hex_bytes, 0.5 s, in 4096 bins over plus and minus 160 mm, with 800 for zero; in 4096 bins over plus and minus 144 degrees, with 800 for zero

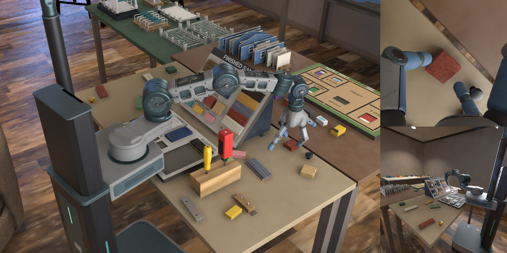R 419 1092 1441, 6 100 4, 55 0 -83, 59, tips 0 -39 157, 125 0 138, 0 38 157, -125 0 138. Base. Camera 1137, -1 58 82, 100 1 0

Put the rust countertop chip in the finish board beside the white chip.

7F180590A8008007FCA1A800800800800800800800800800800800800800800800
